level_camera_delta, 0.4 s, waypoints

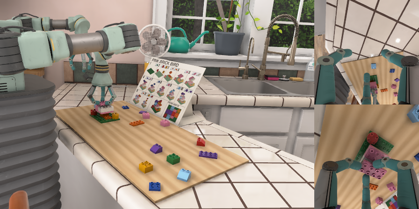R -235 358 1179, -1 100 3, 80 -1 60, 31, tips 0 -21 132, 23 11 133, -22 11 132. L -404 248 1477, 0 100 0, 58 0 81, 80, tips 0 48 146, 42 -23 146, -42 -24 146. Base. Camera 442, 1 28 96, 100 -5 0

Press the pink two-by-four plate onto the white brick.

R501499499500500500485t500503498i489496494m510496495 L500500500500500500501t500500500i500500500m500500500 B500500500
